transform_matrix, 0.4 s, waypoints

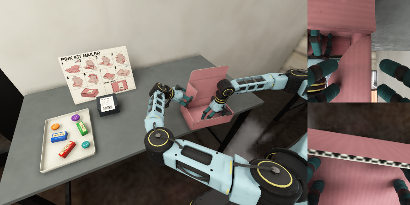R 464 -30 15, 0 0 -100, -2 100 0, 102, tips 19 -59 131, 19 59 131, -19 59 131, -19 -59 131. L 574 99 130, 6 -87 -49, 100 6 1, 47, tips 19 32 115, 19 -32 115, -19 -33 116, -19 32 116. Base. Camera 72 515 701, 66 -27 -70, -38 -92 0
right matrix: -1.000 -0.024 0.003 0.464 -0.024 1.000 0.000 -0.030 -0.003 0.000 -1.000 0.015; gripper: 0.102; thumb: 0.019 -0.059 0.131; index: 0.019 0.059 0.131; middle: -0.019 0.059 0.131; ring: -0.019 -0.059 0.131
left matrix: -0.020 0.998 0.059 0.574 0.495 0.061 -0.867 0.099 -0.869 0.012 -0.495 0.130; gripper: 0.047; thumb: 0.019 0.032 0.115; index: 0.019 -0.032 0.115; middle: -0.019 -0.033 0.116; ring: -0.019 0.032 0.116
base: 0.000 0.000 0.000

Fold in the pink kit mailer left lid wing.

right matrix: -1.000 -0.023 -0.002 0.463 -0.023 1.000 -0.007 -0.031 0.002 -0.007 -1.000 0.003; gripper: 0.101; index: 0.019 0.060 0.131; middle: -0.019 0.058 0.132; ring: -0.019 -0.056 0.132
left matrix: -0.017 1.000 0.023 0.577 0.496 0.029 -0.868 0.076 -0.868 -0.003 -0.496 0.127; gripper: 0.035; thumb: 0.019 0.025 0.109; index: 0.019 -0.026 0.110; middle: -0.019 -0.027 0.111; ring: -0.019 0.026 0.110
